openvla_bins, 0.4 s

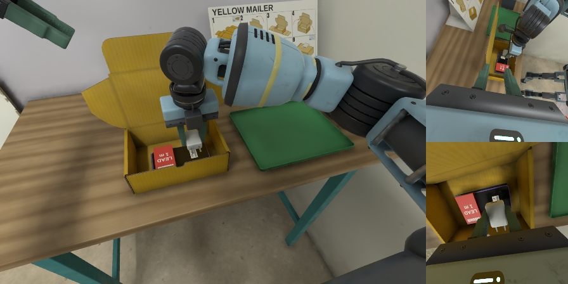R -50 -9 496, -2 64 77, 96 -21 19, 35. L -251 -179 339, 67 35 65, 29 68 -67, 32. Base. Head -17 46. Camera 1257, 0 -70 -72

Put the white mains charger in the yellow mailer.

129 152 153 128 128 128 76 128 128 128 128 128 128 74 128 128 128 128 128
